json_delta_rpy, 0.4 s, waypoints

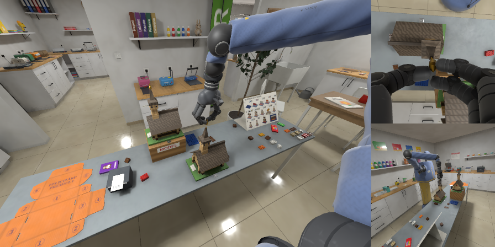R 618 -240 385, -1 4 -100, -16 99 4, 2, tips 0 -14 159, 15 13 161, -15 7 158. Base. Camera 140 -26 764, 77 -18 -61, -23 -97 0

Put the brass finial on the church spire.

{"arm": {"position": {"x": 0.8, "y": -0.3, "z": -10.9}, "rotation": {"roll": 0.4, "pitch": -0.1, "yaw": 0.4}, "grip": 0.00, "thumb": {"thumb_x": 0.0, "thumb_y": 5.1, "thumb_z": -3.4}, "index": {"index_x": 0.0, "index_y": -6.6, "index_z": -3.1}, "middle": {"middle_x": 0.0, "middle_y": 0.3, "middle_z": 0.0}}, "base": {"forward": -0.1, "left": 0.4, "turn_left": 0.0}}
